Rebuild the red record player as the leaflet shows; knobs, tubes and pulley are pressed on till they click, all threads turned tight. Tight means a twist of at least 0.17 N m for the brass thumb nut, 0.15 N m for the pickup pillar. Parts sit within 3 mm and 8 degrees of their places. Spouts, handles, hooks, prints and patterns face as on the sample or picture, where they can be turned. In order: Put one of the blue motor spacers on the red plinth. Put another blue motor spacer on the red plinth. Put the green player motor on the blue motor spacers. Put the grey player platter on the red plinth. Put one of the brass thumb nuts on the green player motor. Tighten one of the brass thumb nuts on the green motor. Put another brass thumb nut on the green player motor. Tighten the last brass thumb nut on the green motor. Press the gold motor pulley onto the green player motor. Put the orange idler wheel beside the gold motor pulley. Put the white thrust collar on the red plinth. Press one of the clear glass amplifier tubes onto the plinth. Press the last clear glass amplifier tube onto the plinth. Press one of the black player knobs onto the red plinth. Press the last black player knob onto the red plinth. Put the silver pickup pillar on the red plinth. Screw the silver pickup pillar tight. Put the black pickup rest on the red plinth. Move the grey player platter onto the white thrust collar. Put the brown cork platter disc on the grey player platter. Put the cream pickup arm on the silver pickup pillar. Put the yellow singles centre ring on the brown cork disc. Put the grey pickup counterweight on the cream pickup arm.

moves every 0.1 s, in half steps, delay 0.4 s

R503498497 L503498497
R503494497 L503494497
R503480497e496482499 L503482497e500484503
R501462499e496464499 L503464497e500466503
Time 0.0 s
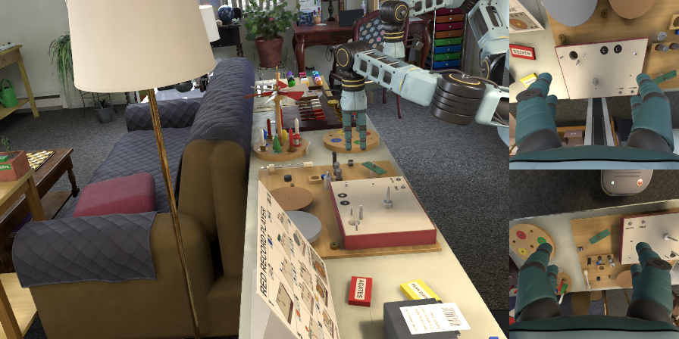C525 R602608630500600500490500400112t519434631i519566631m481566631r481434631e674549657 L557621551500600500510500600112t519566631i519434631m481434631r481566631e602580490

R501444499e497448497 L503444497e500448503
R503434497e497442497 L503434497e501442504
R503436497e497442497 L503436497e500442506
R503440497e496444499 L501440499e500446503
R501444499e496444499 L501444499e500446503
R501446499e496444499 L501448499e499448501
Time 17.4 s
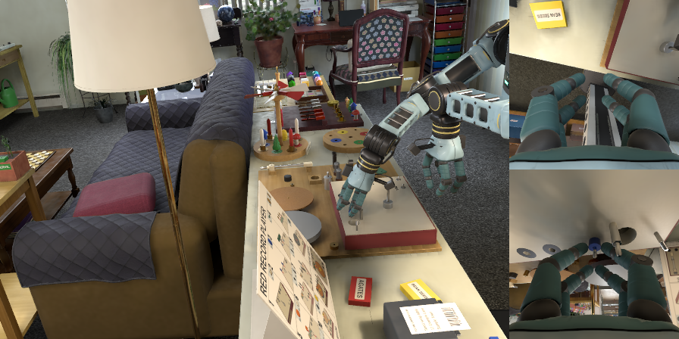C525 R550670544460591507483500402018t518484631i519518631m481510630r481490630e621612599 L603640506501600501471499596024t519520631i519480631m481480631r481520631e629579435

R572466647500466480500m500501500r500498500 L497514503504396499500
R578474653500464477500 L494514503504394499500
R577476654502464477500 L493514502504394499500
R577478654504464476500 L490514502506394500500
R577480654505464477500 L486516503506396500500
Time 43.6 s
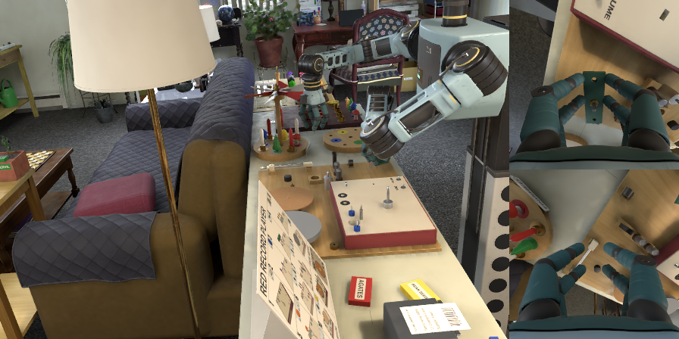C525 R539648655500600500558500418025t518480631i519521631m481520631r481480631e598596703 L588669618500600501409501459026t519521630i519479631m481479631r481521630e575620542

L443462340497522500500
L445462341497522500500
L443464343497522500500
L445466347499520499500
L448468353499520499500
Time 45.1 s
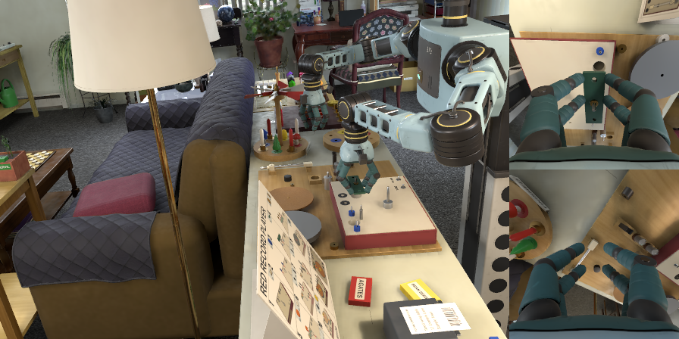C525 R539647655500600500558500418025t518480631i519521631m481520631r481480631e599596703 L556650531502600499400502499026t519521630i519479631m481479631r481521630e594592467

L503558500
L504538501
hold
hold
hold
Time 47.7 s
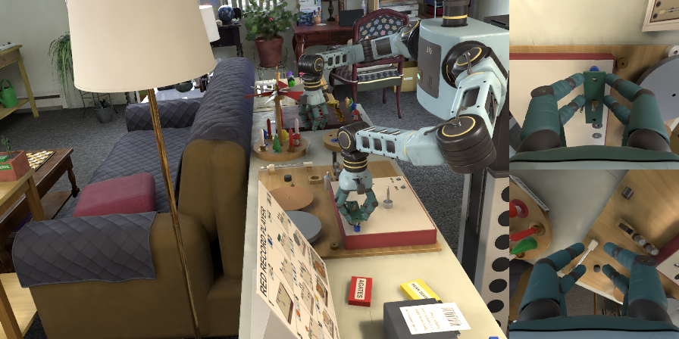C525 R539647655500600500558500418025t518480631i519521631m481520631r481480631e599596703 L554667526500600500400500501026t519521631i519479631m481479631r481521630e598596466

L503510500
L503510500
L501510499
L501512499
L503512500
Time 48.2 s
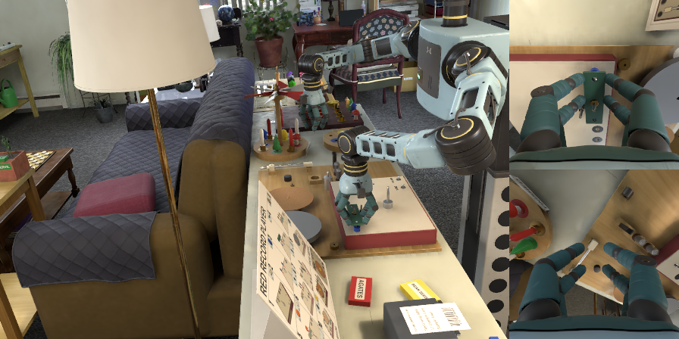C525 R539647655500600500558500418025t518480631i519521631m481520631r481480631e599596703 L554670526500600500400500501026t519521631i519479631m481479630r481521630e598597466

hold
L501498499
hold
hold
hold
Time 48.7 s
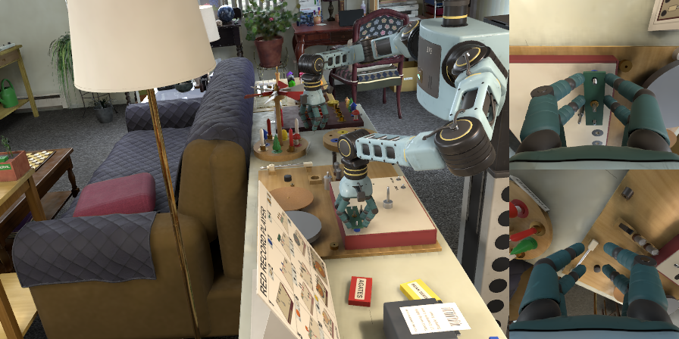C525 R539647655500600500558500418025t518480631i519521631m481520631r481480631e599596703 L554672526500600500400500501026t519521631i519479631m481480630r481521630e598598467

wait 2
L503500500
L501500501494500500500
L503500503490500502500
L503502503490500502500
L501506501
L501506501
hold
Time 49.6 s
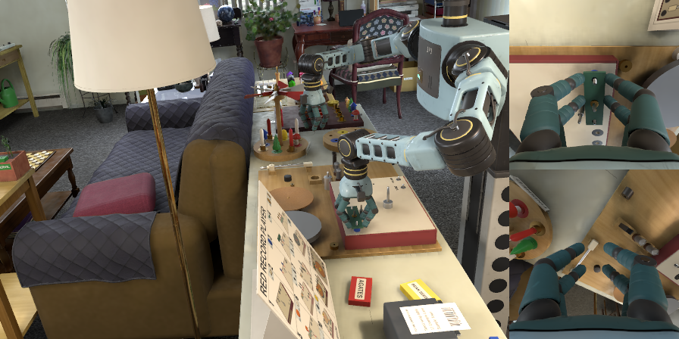C525 R539647655500600500558500418025t518480631i519521631m481520631r481480631e599596703 L554672526500600500400500501026t519521631i519480631m481480630r481522630e598598467

L501498501
hold
hold
hold
L503498500
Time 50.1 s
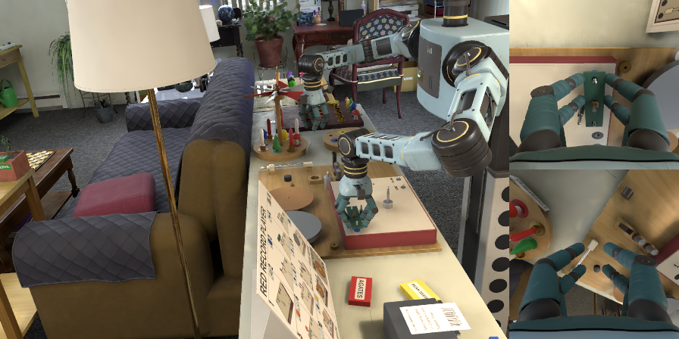C525 R539647655500600500558500418025t518480631i519521631m481520631r481480631e598596703 L554672526499600496400499501026t519521631i519479631m481480630r481521630e597599468

hold
Lt500494499i500509497m500508498r500491498
Lt500499500i500502500m500501500r500498500
Lt500502500i500498500m500498500r500502500
L501496501t500504500i500496500m500496500r500504500
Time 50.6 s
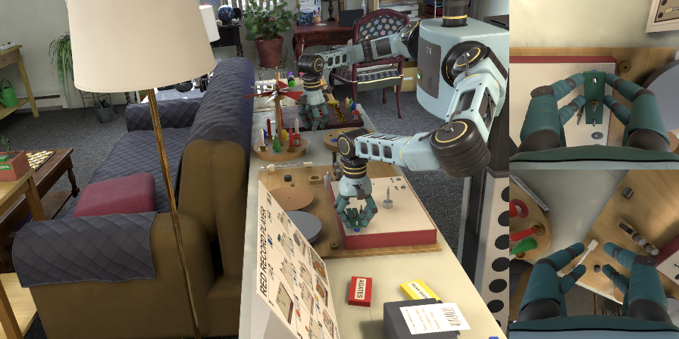C525 R539647655500600500558500418025t518480631i519521631m481520631r481480631e599596703 L554672527500600495400500501026t519521631i519479631m481479630r481521630e596599468

R501500493t500491500i500509500m500510500r500491500 L503488500
R501506473t500490500i500510500r500490500 L503468500t500503500i500497500
R499512443500498500500m500509500 L494448506499502501500
R494522405 L475424517496508501500i500498500m500498500
R490528374500496500500 L447424532492518500500
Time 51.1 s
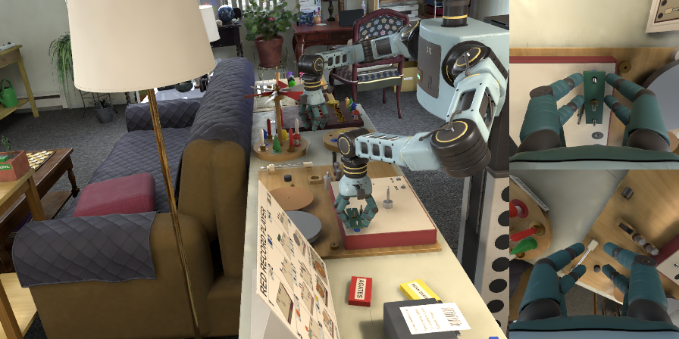C525 R539647655500600500558500418025t518480631i519521631m481520631r481480631e599596703 L554672527500600495400500501029t519523631i519477631m481477631r481523631e596599468

R489534353 L410444550489532500500r500501500
R488536345499496501500 L382476556486542500500
R490536340499496501500 L362502554483550503500
R493536340 L355518538482556507500
R493536340499496501500 L353528514480558509500
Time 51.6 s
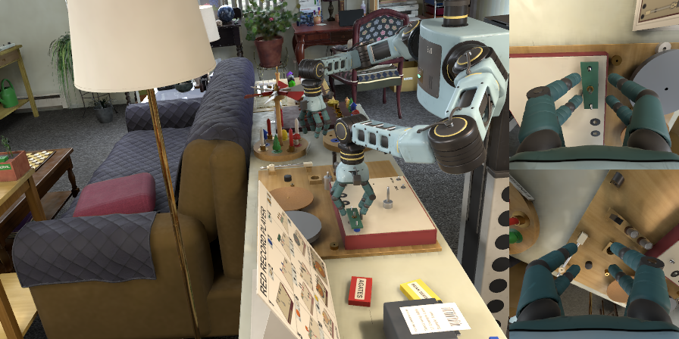C525 R539650645501600500558500419044t518470631i519530631m481530631r481470631e591602697 L552663528499600494400499503036t519527631i519474631m481474631r481526631e593597469

R493536340500496503500 L354534490482558510500t500504499i500496500m500496500r500504500
R491536339 L358536463482558513500t500504499
R491536339499496501500 L363536440483556514500t500503500
R490536340499496501500 L375534422485554516500
R491536342 L395530416489546514500
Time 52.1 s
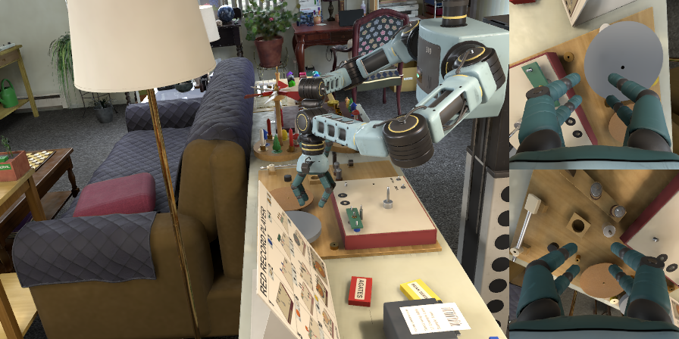C525 R536657614501600500560500420045t518470631i519531631m481530631r481470631e576611675 L527660537495599485406501534037t519527631i519473631m481473631r481527631e575599487

R491534347497496503500 L421524427492536511500
R493530360 L447516443493524510500
R494524388 L471508467496514507500
R496518424497498503500 L490504485
hold
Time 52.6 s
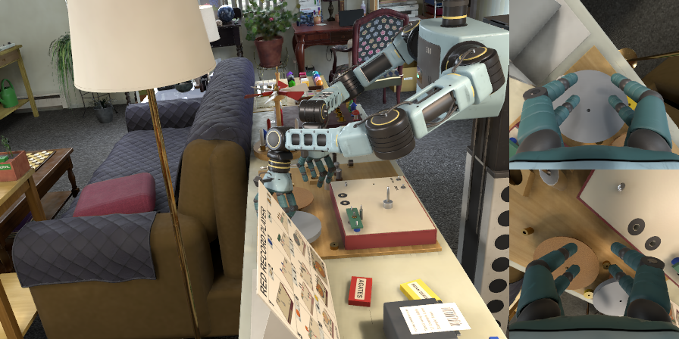C525 R533666578501600501563500422045t518470631i519531631m481530631r481470631e569613645 L496668527480595478428501569045t519531631i519470631m481470630r481530631e569599495

R500504486
R501500499499500501500
hold
hold
hold
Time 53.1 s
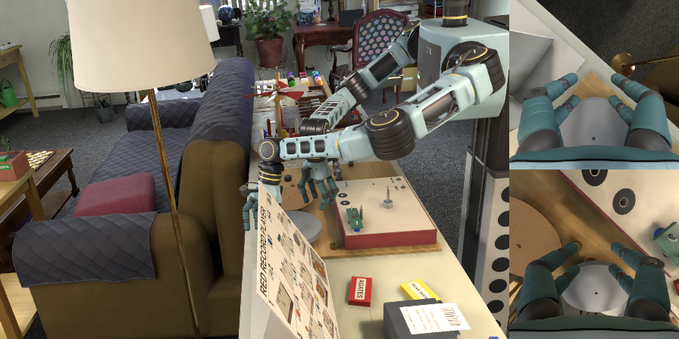C525 R532671557501600501564500423045t518470631i519531631m481530631r481470631e570609622 L489670519474594478435500576045t519531631i519470631m481470630r481530631e569599496

hold
R501498504
L503498503
R501498504
hold
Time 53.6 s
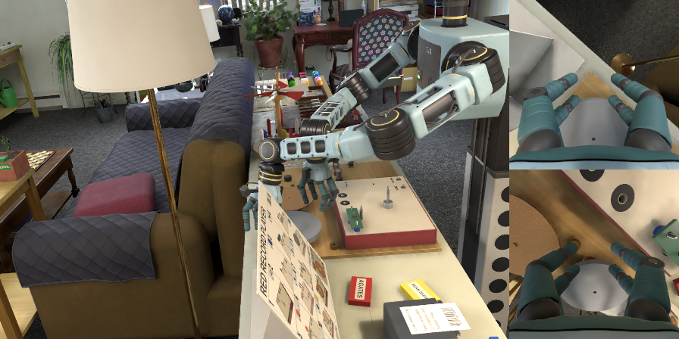C525 R532671555500600500564500423045t518470631i519531631m481530631r481470631e571609621 L489670519474594478436500576045t519531631i519470631m481470630r481530631e569599495

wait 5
Re493486499
Re489478500
R503506503 L503504503
R503514503e493486496 L503512503
R503524503 L503522503
R503528500 L501528501
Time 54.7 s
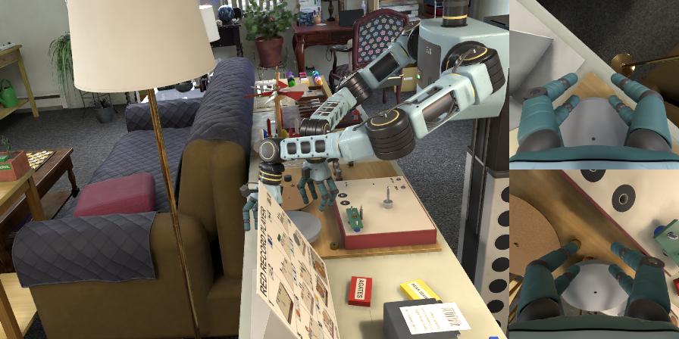C525 R531671556500600500564500423045t518470631i519531631m481530631r481470631e570609622 L489670519474594478436500576045t519531631i519470631m481470630r481530631e569599495

R503530500 L501530501
R503530500 L503528503
R500524500 L507522504
R497516497 L510514507
R494508494 L513506510
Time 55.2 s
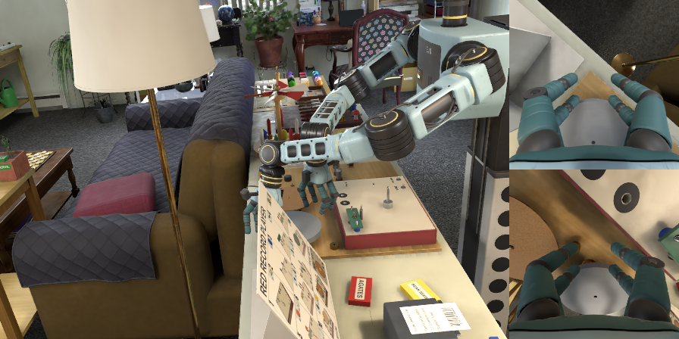C525 R531674556500600500564500423045t518470631i519531631m481530631r481470631e569607622 L489673520474594478435500576045t519531631i519470631m481470630r481530631e569600497

R493502493 L514500511
R491498492 L514498511
R491498492 L513498510
L510498510500502500500
L510498510m500500501
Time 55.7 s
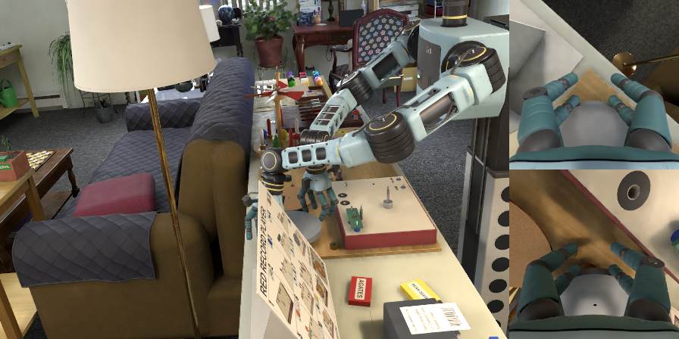C525 R531679555500600500564500423045t518470631i519531631m481530631r481470631e571607618 L490678520474594478436500576045t519531631i519470631m481470630r481530631e569602498

R496496499 Lr500499500
hold
hold
R496480499 L509482511m500499500r500498500
R499462501m500498501 L512464514501500499500
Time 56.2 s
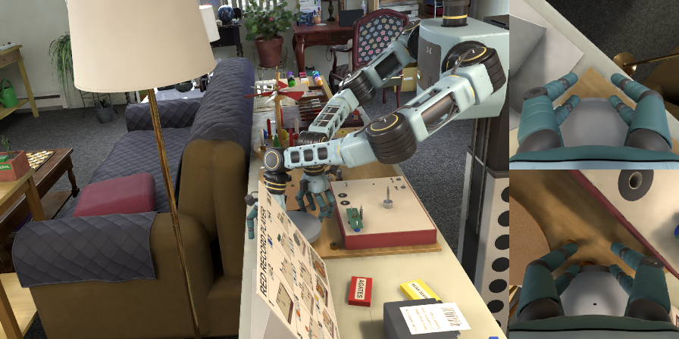C525 R530679554500600500564500423045t518470631i519531631m481531631r481470631e572606615 L491678521473594478436500577045t519531631i519470631m481470631r481531631e570602497

R503434517499498501500 L517436525501498499500r500497500
R513414535499494501500m500498500r500499500 L533418538501494499500
R529410559499488501500 L556414554500488497500m500500499
R548418571499484501500 L582420562500484497500
R569432567499480501500 L609434552500480497500r500497499
R587444548499478501500 L628448531501478499500
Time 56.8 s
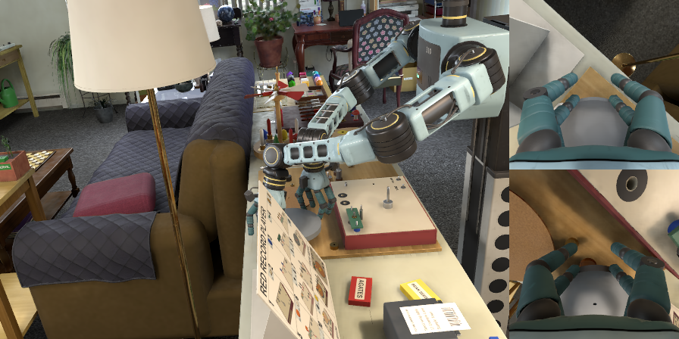C525 R529677554501600501564500424045t518470631i519531631m481531631r481470631e570605618 L491675521473594478436500576045t519531631i519470631m481469632r481532632e570600495

R598456519500478500500 L642460503500478497500
R603466494500480500500m500498499 L645470479501478496500e551484430
R603472471500482500500 L642476462501480496500m500501499
R601476456500484500500 L638480449501482496500r500497499
R599478443500484500500 L633482439501486496500
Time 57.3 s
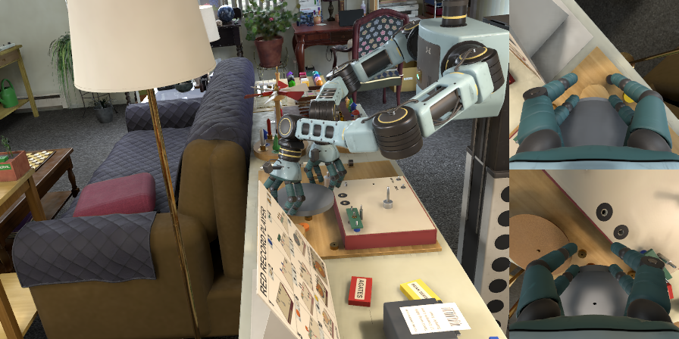C525 R540661566500600500573500432045t518470631i519531631m481531632r481469631e565605639 L506659529475593474427499569045t519531631i519470631m481469631r481531632e572596488

R596480434499486501500 L627482434501488496500r500497498
R593480429497488500500m500497500 L624482428501488496500
R589482428497490500500 L619484428500488497500
R575484436497492500500 L602486440500490497500
R558488448 L580490455r500496499
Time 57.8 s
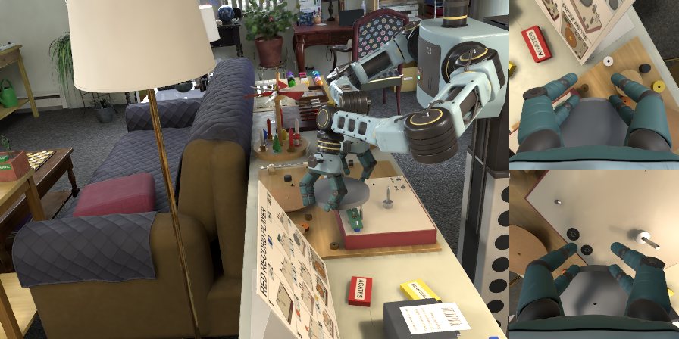C525 R561656562500600501582501443045t518470631i519531631m481531631r481469631e565607638 L533654520478593472418499558045t519531631i519470631m481469631r481531631e586592472

R535490467497498500500m500496499r500500501 L550494476501496496500
L528496494
Lm500501500r500496500
hold
hold
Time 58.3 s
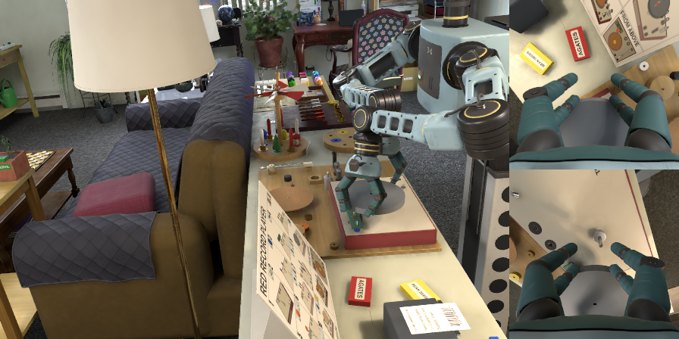C525 R578653549500600501586501449045t518470631i519531631m481531631r481469631e568607624 L553651505481593470414498551045t519531631i519470631m481469631r481531631e607586460

Lr500495499
Rr500500499 Lm500501500r500495499 B496500500
Rm500496499 B483499500
B467498500
Lm500501500 B454497500
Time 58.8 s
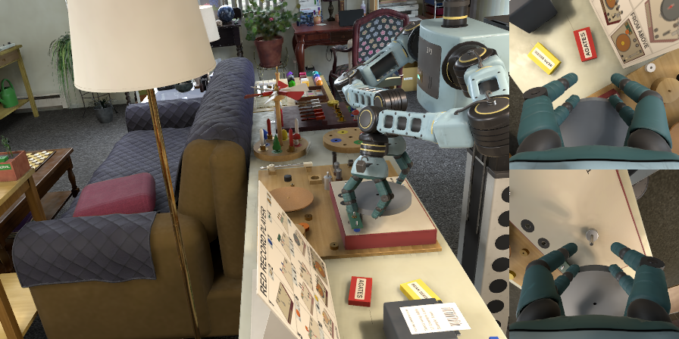C525 R581653547501600501587500450045t518470631i519531631m481531631r481469632e569607622 L556651503482594470413500550045t519531631i519470631m481469631r481531631e610585459

B452497501
B459497501
Rr500501500 Lr500495499 B476498500
R480502495 Lm500501500
Lr500495499
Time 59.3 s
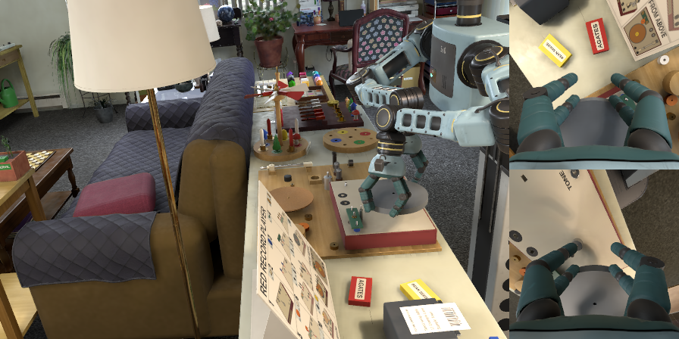C525 R595653548501600501587500450045t518470631i519531631m481531631r481469631e580607623 L570651504482594470413500550045t519531631i519470631m481469631r481531631e621584460

hold
Lr500494499
hold
hold
hold
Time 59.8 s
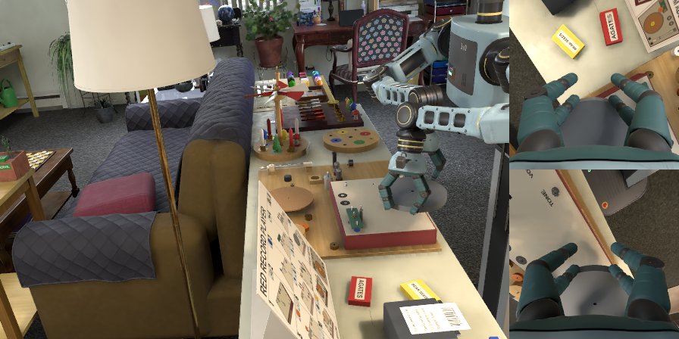C525 R602653549501600501587500450045t518470631i519531631m481531631r481469631e592607623 L578651505483594470413500550045t519531631i519470631m481469631r481531631e632585461

hold
hold
Lm500502499
Rm500495500
Rm500495500
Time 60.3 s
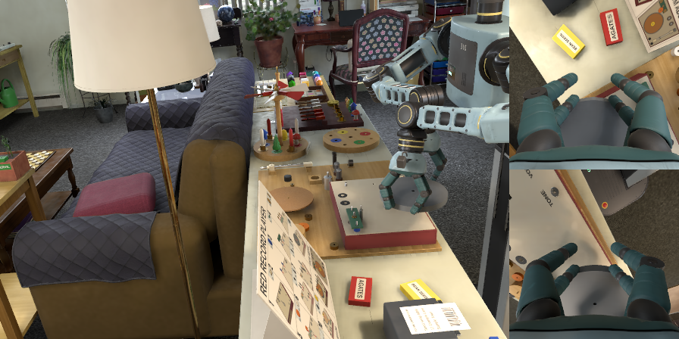C525 R604653549500600501587500450045t518470631i519531631m481531631r481469631e591607623 L579651505482594470413500550045t519531631i519470631m481469632r481530631e632585461

Rm500495499
L507498510
R496502496 L507504510
R496518493 L507520507m500503499
R497536492r500502499 L507540504501504499500
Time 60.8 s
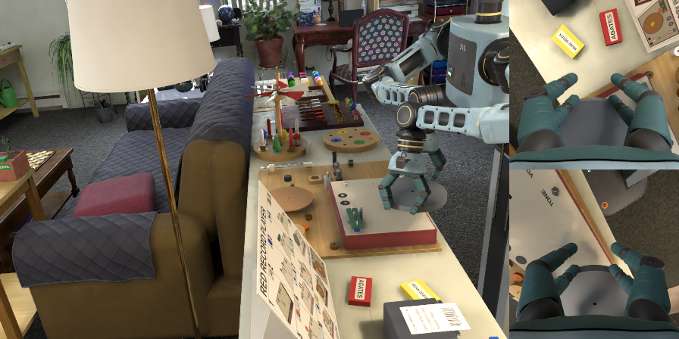C525 R603653549501600501587500450045t518470631i519531631m481531631r481469631e591607623 L579651505482594470413500550045t519531631i519470631m481469631r481531631e632585461

R497556492 L506558506
R496564493 L507566507
R497560497 L507562510
R497546497 L509548511
R497526497 L509528511
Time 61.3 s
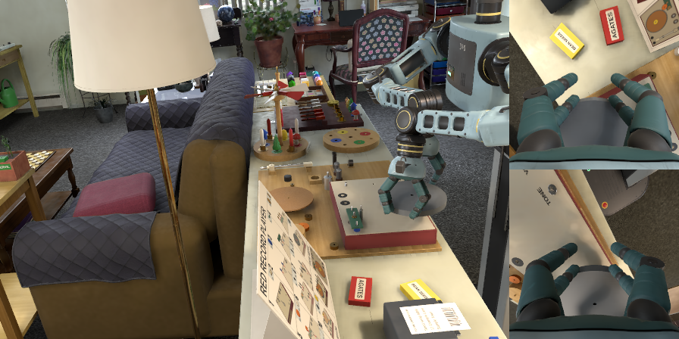C525 R603656548501600501587500450045t518470631i519531631m481531631r481469631e592608623 L579654504482594470413500550045t519531631i519470631m481469631r481531631e632585461

hold
R497502497r500501500 Lm500503500
hold
Lr500495498
hold
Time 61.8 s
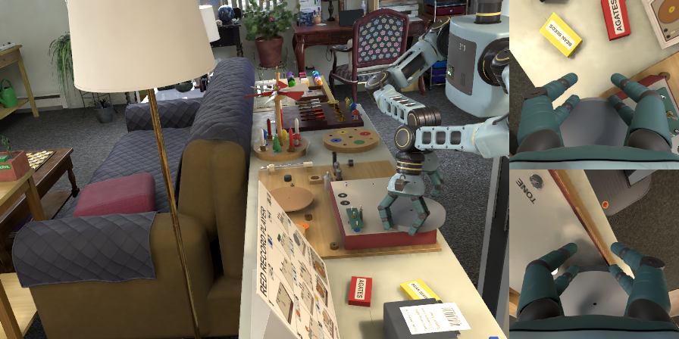C525 R603667548501600501587500450045t518470631i519531631m481531631r481469631e594611624 L578665504482594470414500550045t519531631i519470631m481469631r481531631e630589462

L507498510
hold
Lr500494499
Rm500494499
Rr500502501
Lr500493499
Lm500502499
hold
L507500510
R494500497r500501499 L506502511m500502500
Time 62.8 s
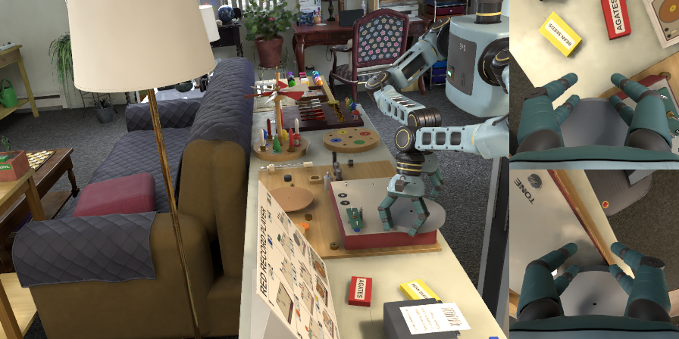C525 R603668548501600501587500450045t518470631i519531631m481531631r481469631e594611624 L578666504482594470414500550045t519531631i519470631m481470631r481531631e630589462

R494504497 L504506513
R494508497 L504508513m500502500r500493499
R494508497 L506510511
R496508496 L507510510
R497508497 L507510510
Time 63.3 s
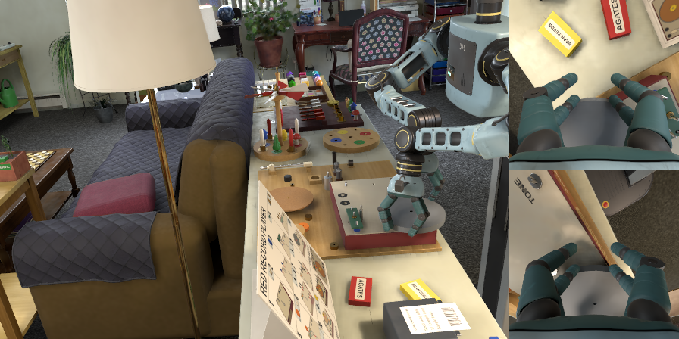C525 R603668548501600501587500450045t518470631i519531631m481531631r481469632e594611624 L578666504482594470414500550045t519531631i519470631m481469631r481531631e630589462

R497508497 L509510511
R497508497 L509512511
R497508497 L507512510
R497508497 L507510510
R497508497r500502500 L507510510
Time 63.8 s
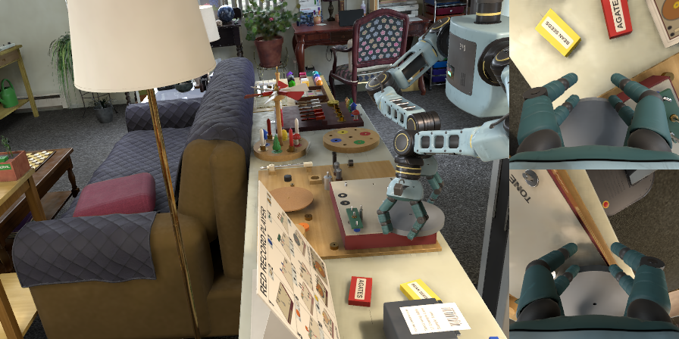C525 R603670548501600501587500450045t518470631i519531631m481531631r481469631e594612624 L578668504482594470413500550045t519531631i519470631m481469631r481530631e629590463

R497510497 L507510510
R497510497 L507510510m500503499
R497508497 L507508510
hold
R501498501500500500500 L501498501500500500500
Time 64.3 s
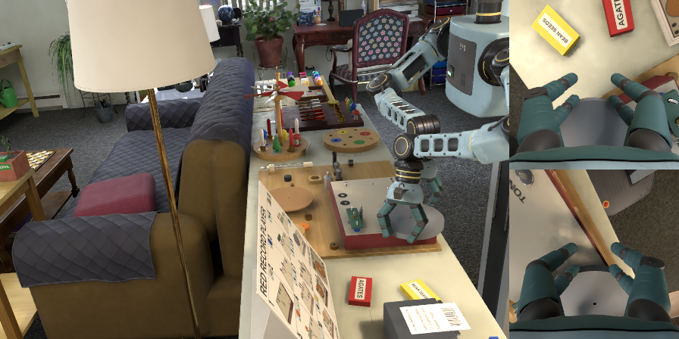C525 R603673548501600501587500450045t518470631i519531631m481531631r481469631e595613624 L578671504482594470414500550045t519531631i519470631m481469631r481530631e629591463

hold
hold
Rm500495500 Lr500495499
Rr500502499
Lm500504500
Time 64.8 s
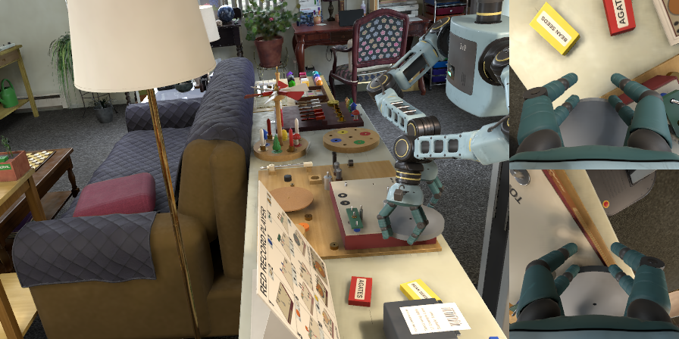C525 R603674548500600501587500450045t518470631i519531631m481530631r481469631e595613624 L578672504482594470413500550045t519531631i519470631m481469631r481530631e628592463

Lr500496499
R501500504m500496500 L501498501
R503500508m500497500r500503500 L500498497
R506500511 L497498494r500496499
R507500513 L496498490r500497499
R506498511m500500499r500500501 Lm500499500r500499500
R506498508m500503500r500499501 Lm500498500r500503501
Rm500504500r500498500 Lm500497500r500504501
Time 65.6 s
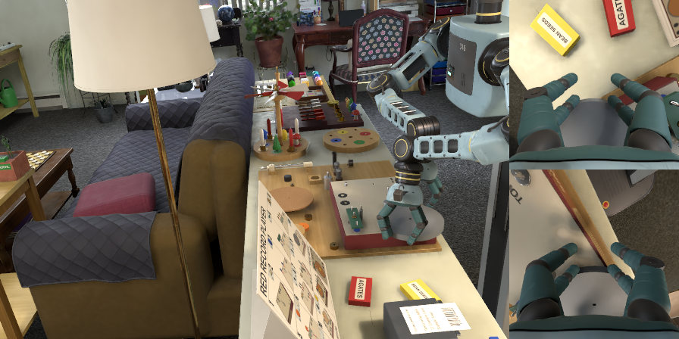C525 R603674548501600501587500451045t518470631i519531631m481529631r481469631e595613624 L578672504482594470413500550045t519531631i519470631m481470631r481529631e629591463

hold
L501500501
hold
L500492503500502500500
L496474510500506500500
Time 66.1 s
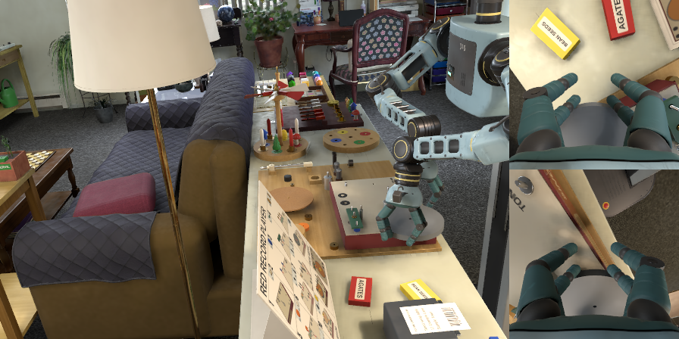C525 R604674550501600501587500450045t518470631i519531631m481529631r481470631e595614626 L577672502482594470413500550045t519531631i519470631m481471631r481528631e629591463

R500494508500502500500 L483454523503518497500
R496482524500506500500 L461438549507538496500
R488470553500512500500 L439434575510562493500
R478458592500520500500 L421442596511580488500
R469454625500528500500 L410454608511590486500
R463450648500534500500 L405466614511594483500
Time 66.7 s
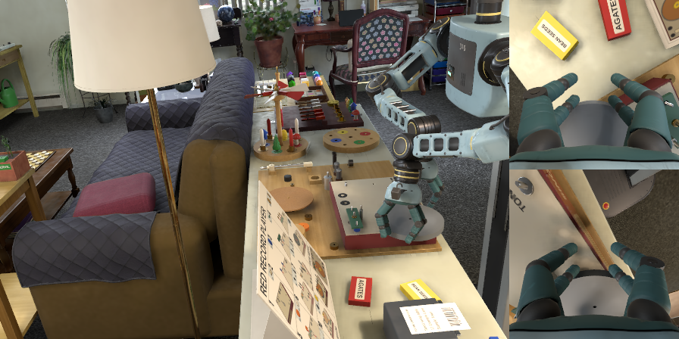C525 R604674550501600501587500450045t518470631i519531631m481530631r481469631e595614626 L576669503482594471415500553045t519531631i519470631m481470631r481530631e629590463

R462452658500536500500 L405476616510594481500t500495500i500505500m500505500r500495500
R462452661501538501500 L406484615507594481500e397508576
R464454662501538501500 L407492611504592482500t500495500
R462456663503538500500 L412502606502588483500t500499500i500501500m500501500r500499500
R462458663501538499500 L416514602501584484500t500496499i500506499m500506499r500494499
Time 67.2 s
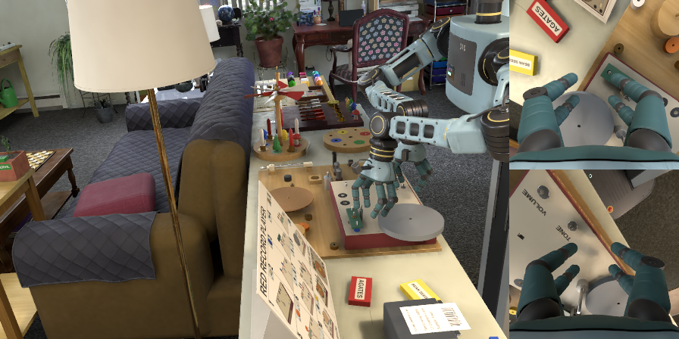C525 R599666568500600500579499438045t518470631i519531631m481530631r481469631e590612644 L560658521480597488453501588045t519531631i519470631m481470631r481530631e617592468

R462458663501538499500 L423528595498578484500t500498500i500502500m500502500r500498500
R462458663503538500500 L432542585496570487500t500497499i500504499m500504499r500496499
R464458659503536500500 L442556572496558490500t500500501i500500501m500500501r500500501
R466462645503534500500 L454568556497546494500
R474470617503526500500 L468576539497534497500
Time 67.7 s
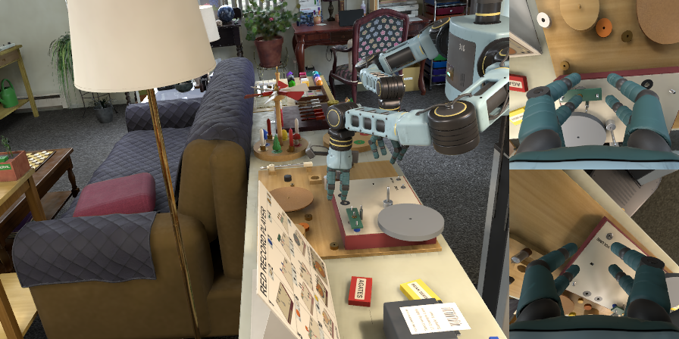C525 R592658597500600499562499422045t518470631i519531631m481530631r481469631e596606677 L543657542490599500509500600035t519525631i519474631m481474631r481526631e597594486

R482478582503520500500 L481576523499522499500
R491486544 L490570510497512500500
R496494518 L496556501499506501500
L500536497
hold
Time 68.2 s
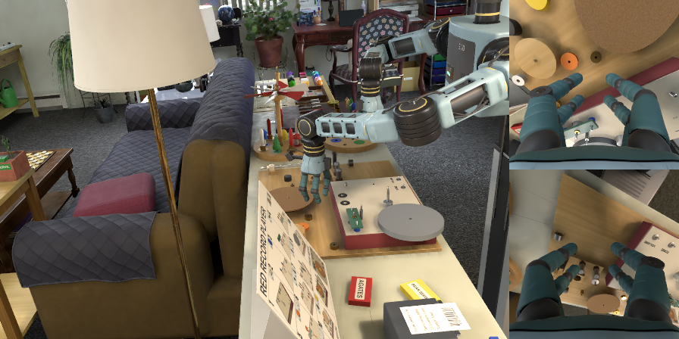C525 R583649631500600499539499408045t518470631i519531631m481530631r481469631e614595701 L530668559500600501553499585031t519523632i519477631m481476631r481523631e586598508

L501506499
hold
L503500500
hold
hold
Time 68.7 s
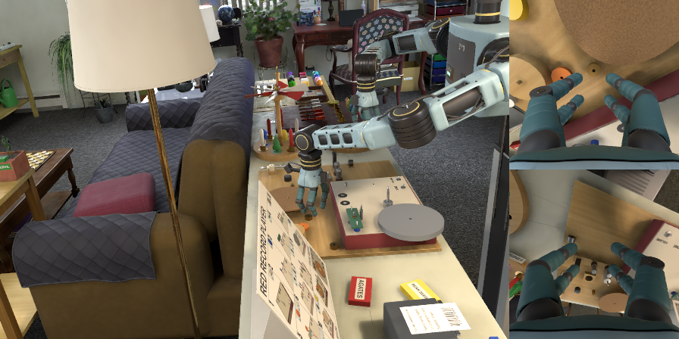C525 R582647637500600500534500406045t518470631i519531631m481530631r481469631e618593704 L528678560500600500557500582031t519524632i519476632m481476631r481523632e586602515

R503498497
R501498496
hold
R501500496
hold
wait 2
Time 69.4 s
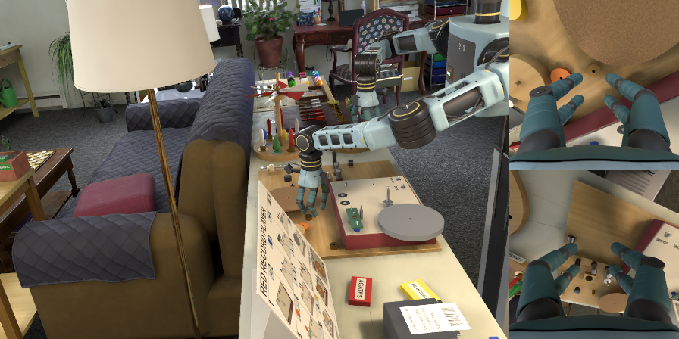C525 R582647637500600500534500406045t518470631i519531631m481530631r481469631e618593704 L528679560500600500557500582031t519524632i519476632m481476631r481523632e586602515

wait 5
L501500496
hold
hold
hold
hold
L503512497
L503528497
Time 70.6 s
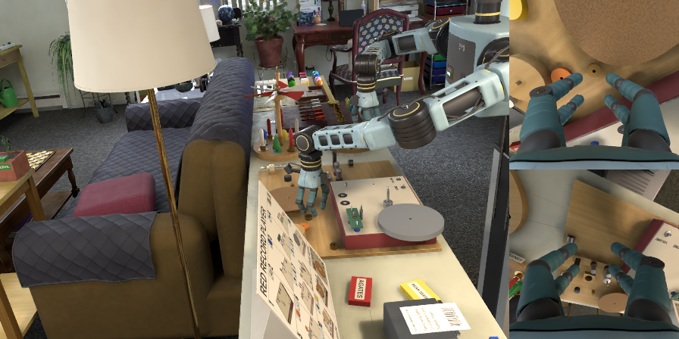C525 R582648636500600500534500406045t518470631i519531631m481530631r481469631e617593704 L528679560500600500557500582031t519524632i519476632m481476631r481523632e586602515

L503538497
L501538499t500494500i500507500m500507500r500494500
L501526499i500511500m500511500
L503516500t500494500i500506500m500506500r500494500
Lt500496499i500506499m500506499r500494499
L503504497r500497499
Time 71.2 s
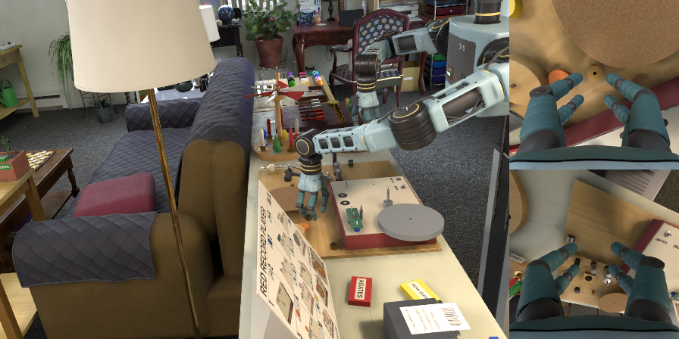C525 R582648636500600500534500406045t518470631i519531631m481530631r481469631e617593704 L528683560500600500557500582031t519524632i519476632m481476631r481523632e587604516

R501498499 Lt500494497i500510496m500508497r500493497
Lt500493498i500512496m500508497r500492497
Lt500493498
hold
Lr500499499
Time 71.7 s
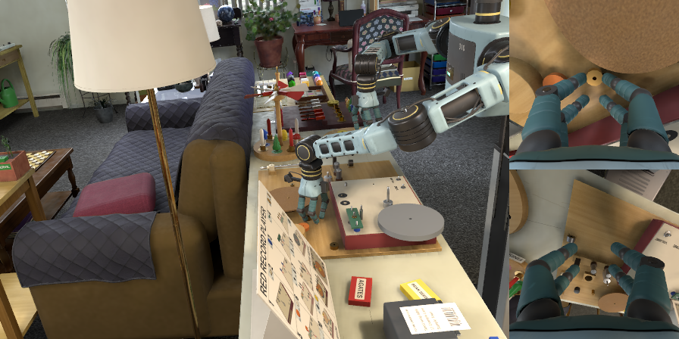C525 R582648636500600500534500406045t518470631i519531631m481530631r481469631e617593704 L528686560500600500557500582019t519518631i519483632m481486631r481515631e587605518

hold
L504488499501498499500
L506468497500494500500
L513444493500478500500
L525422488500452500500
L538420481501426499500
